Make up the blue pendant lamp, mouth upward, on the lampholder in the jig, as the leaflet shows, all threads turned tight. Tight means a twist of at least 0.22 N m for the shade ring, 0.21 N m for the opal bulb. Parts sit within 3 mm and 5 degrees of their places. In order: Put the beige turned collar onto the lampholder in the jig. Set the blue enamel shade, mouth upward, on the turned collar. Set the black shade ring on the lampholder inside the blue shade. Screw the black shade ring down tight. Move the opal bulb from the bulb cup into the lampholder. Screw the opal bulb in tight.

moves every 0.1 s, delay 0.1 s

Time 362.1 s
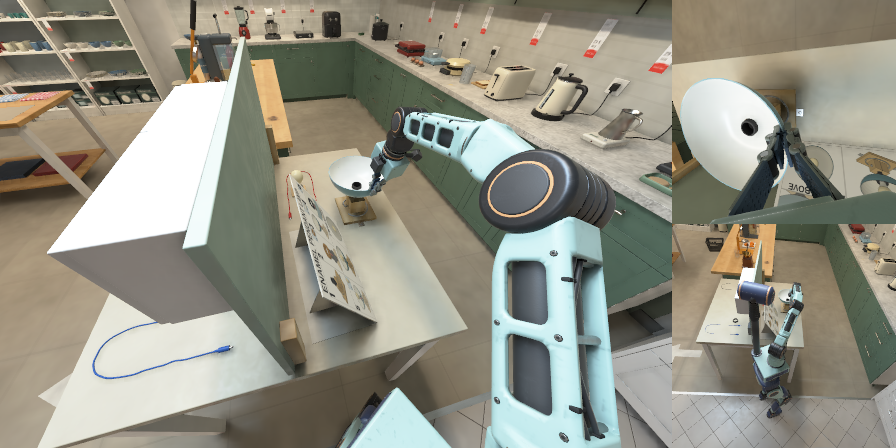C547 R533620406486595529543532416002e558540301 E548547

hold
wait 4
R499500501499500500540
R499500501499500500540
R500501500500500500540
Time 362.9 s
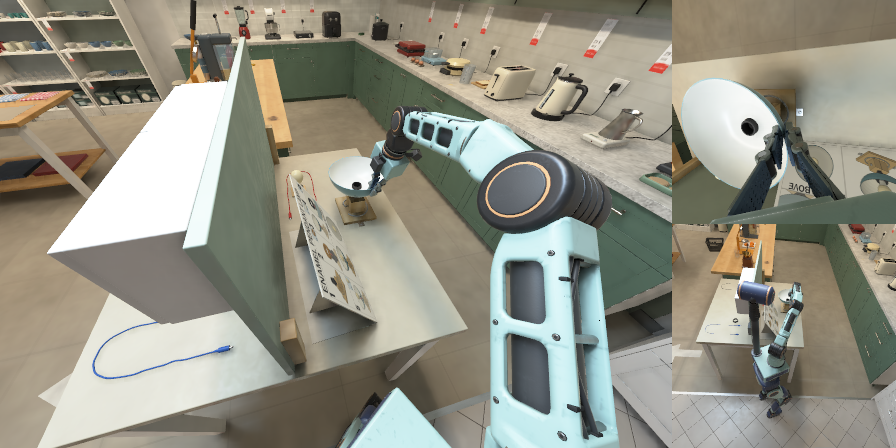C547 R533619406486595528543531415013e557541301 E548547

R500500500500500500536
hold
hold
hold
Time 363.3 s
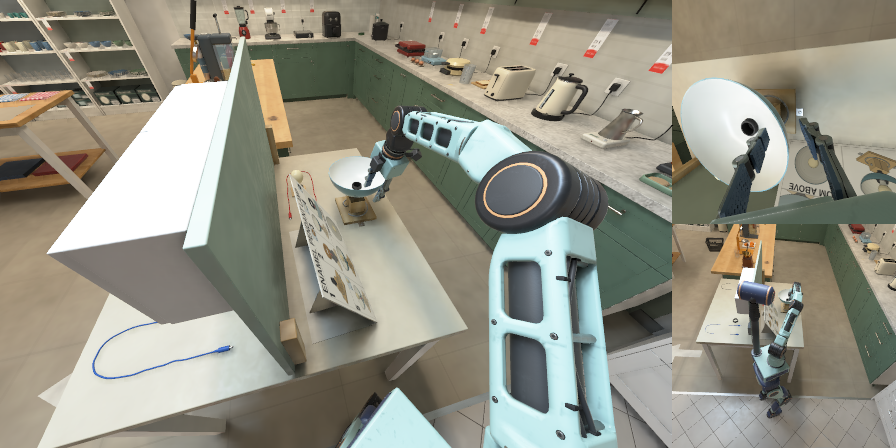C547 R533620406486595528543531415055e557541301 E548547

hold
R502489496501500500517
R504477492500499500500
R509468485500498499500
R513469478499497498500
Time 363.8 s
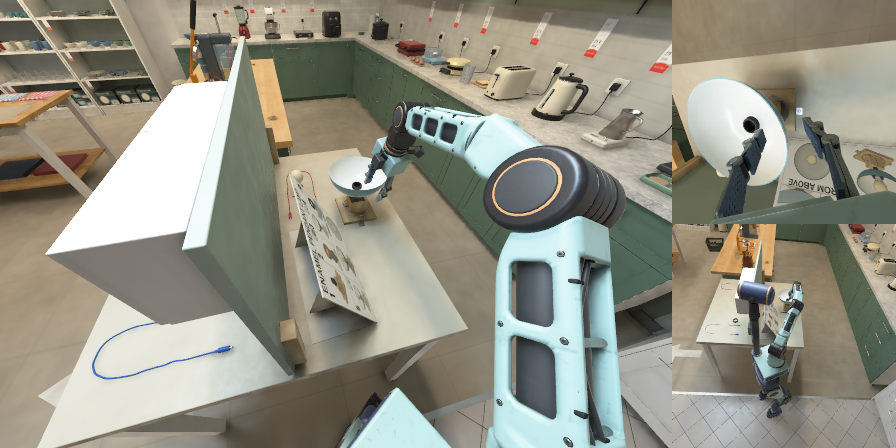C547 R534615405486595528543532416071e558538299 E548547

R519474468498496498500
R524483460497495497500
R527491456497494497500
R527497455497493497500
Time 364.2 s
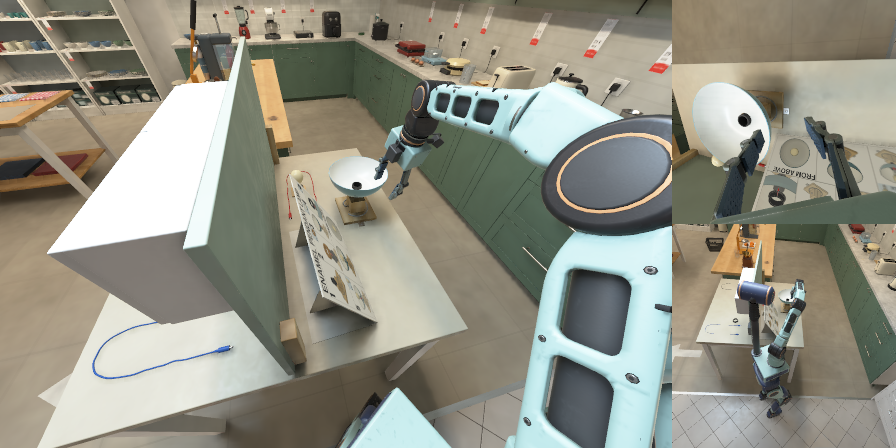C547 R542604391488596526549528418072e562525287 E548547

R527502455497492497500
R526504456496492496500
R528506456496492496500e509485471
R527507456496492496500
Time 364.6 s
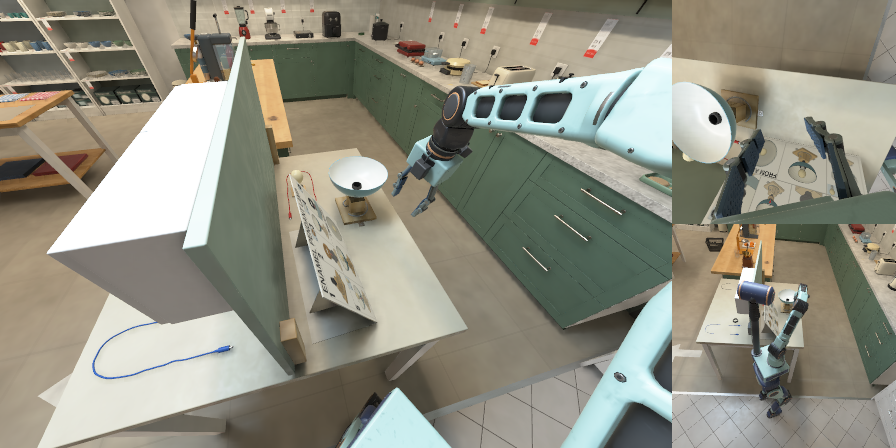C547 R553604371490597521560523423072e566515272 E548547

R528508456496491497500
R527507457496491497500
R528507456496492496500
R527507455496492496500
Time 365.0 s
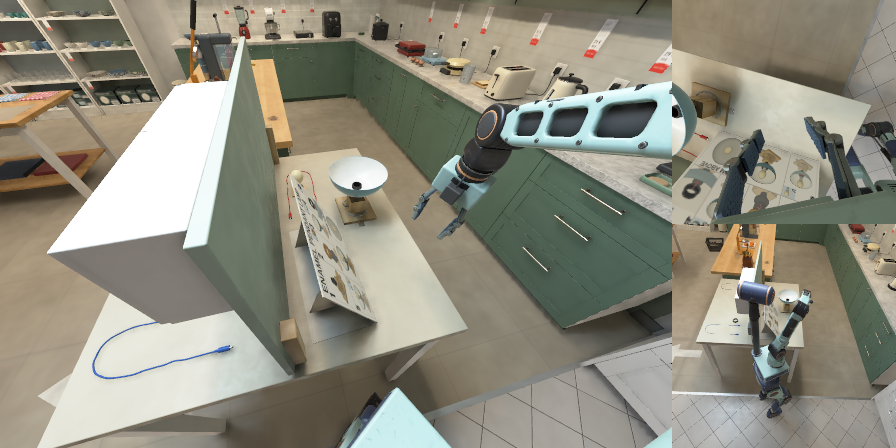C547 R565607352493599515570516431072e568509259 E548547

R527506455495491497500
R528505456495492497500
R528505456496492497500
R527504455496492497500
